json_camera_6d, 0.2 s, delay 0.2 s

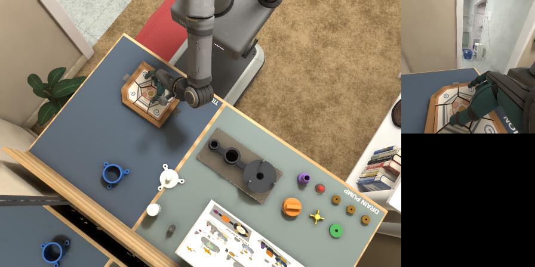R -159 -142 1063, -61 33 72, -28 -94 19, 47, tips 13 -1 105, 12 79 105, 6 37 57. Base. Camera 1075, 0 -20 -98
{"arm": {"position": [-0.159, -0.142, 1.063], "rotation": [-0.738, 0.086, -0.669, -0.284, -0.940, 0.191], "gripper": 0.047, "thumb": [0.013, -0.001, 0.105], "index": [0.012, 0.079, 0.105], "middle": [0.006, 0.037, 0.057]}, "base": [0.000, 0.000, 0.000]}

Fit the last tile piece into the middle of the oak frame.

{"arm": {"position": [-0.142, -0.186, 0.994], "rotation": [-0.737, 0.087, -0.670, -0.283, -0.940, 0.190], "gripper": 0.052, "thumb": [0.013, -0.005, 0.105], "index": [0.012, 0.083, 0.105], "middle": [0.006, 0.037, 0.062]}, "base": [0.000, 0.000, 0.000]}
